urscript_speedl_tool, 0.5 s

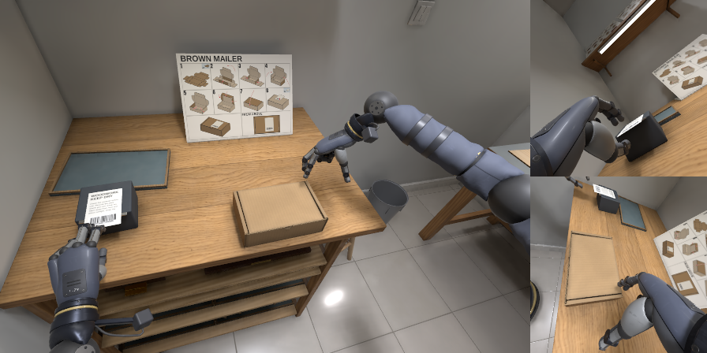R 224 479 509, 16 97 -19, -93 21 30, 96, tips 15 -9 124, 24 103 125, 6 103 125, -9 40 66, -22 39 59. L -298 518 289, -28 53 80, 17 85 -50, 34, tips 15 -22 124, 24 -71 125, 6 -71 125, -10 -40 66, -21 -39 60. Base. Camera 1437, 8 70 71, 99 -11 0

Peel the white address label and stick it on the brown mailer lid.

speedl(in_tool([0.000, 0.000, 0.000, 0.00, 0.00, 0.00]), a=5) # right
rq_move(42) # right
set_thumb([0.000, 0.020, 0.000]) # right
set_index([0.000, -0.020, 0.000]) # right
set_middle([0.000, -0.022, 0.000]) # right
set_ring([0.000, 0.000, 0.000]) # right
set_little([0.000, 0.000, 0.000]) # right
speedl(in_tool([0.001, -0.011, 0.031, 0.00, 0.00, 0.00]), a=5) # left
rq_move(163) # left
set_thumb([0.000, 0.000, 0.000]) # left
set_index([0.000, 0.000, 0.000]) # left
set_middle([0.000, 0.000, 0.000]) # left
set_ring([0.000, 0.000, 0.000]) # left
set_little([0.000, 0.000, 0.000]) # left
set_base([0.000, 0.000, 0.000])
